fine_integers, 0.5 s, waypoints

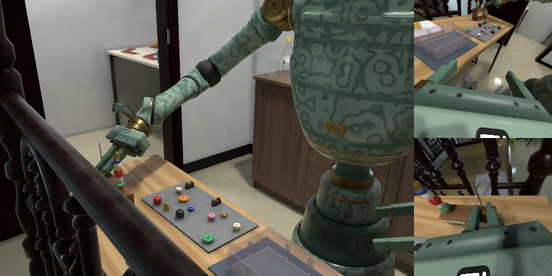R 607 -381 90, 86 11 -49, 13 -99 0, 16. L 355 212 75, 32 -87 -37, -94 -34 -2, 110. Base. Camera 1014 400 497, -66 -66 -36, -71 71 -1
60733,-38125,8990,-26537,-1762,-15498,1602,35463,21219,7515,17743,-12644,12188,11000,0,0,0

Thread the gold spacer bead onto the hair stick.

60025,-38188,8991,-26680,-1748,-15236,2560,35438,21229,7517,17739,-12644,12193,11000,-8,8,2
